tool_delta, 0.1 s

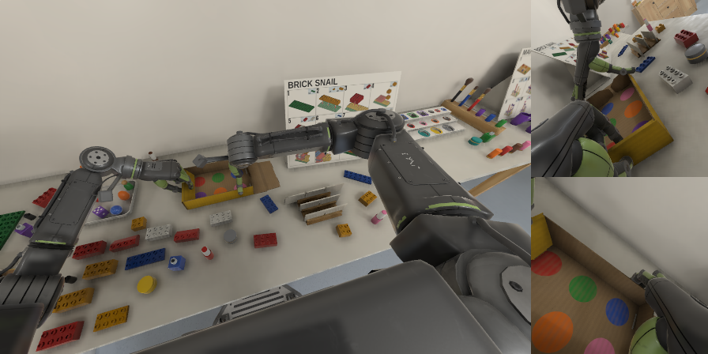R -99 483 389, -1 100 -7, -27 6 96, 96, tips 17 -33 109, 22 128 108, 4 130 108, -13 131 105, -31 124 85. L -267 483 337, 27 96 8, -92 28 -26, 5, tips 16 -34 122, 15 -64 125, 6 -44 66, -10 -42 59, -22 -41 53. Base. Head -15 51. Camera 514, 0 78 63, 100 0 0

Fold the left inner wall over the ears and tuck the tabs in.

R500500505497499500500t501510506i499494504m501500500r500500500l500500498 L500500500500500500495t500496499i501508498m500499499r500499499l500500499 B500500500
